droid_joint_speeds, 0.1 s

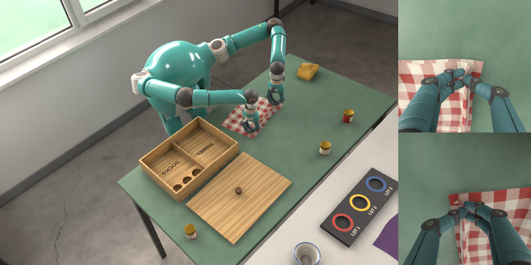R joints 130 13 -94 55 -68 81 44, 521 136 25, -3 0 -100, -92 -38 3, 0, tips 0 -4 142, 12 6 144, -12 6 144. L joints 105 100 -82 118 -79 79 62, 430 360 25, -2 -1 -100, 93 37 -2, 0, tips 0 5 142, 12 -7 145, -12 -6 144. Torso joints 387. Base. Camera 1565 -564 1368, -64 26 -72, 49 86 -13

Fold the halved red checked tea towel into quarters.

[0.00, 0.01, 0.00, 0.03, 0.00, -0.01, 0.02, 1.00, 0.000, -0.140, 0.080, 0.000, 0.110, 0.040, 0.000, 0.100, 0.050, 0.00, 0.00, 0.00, 0.00, 0.00, 0.00, 0.01, 1.00, 0.000, 0.139, 0.060, 0.000, -0.110, 0.040, 0.000, -0.120, 0.040, 0.000, 0.000, 0.000, 0.00]
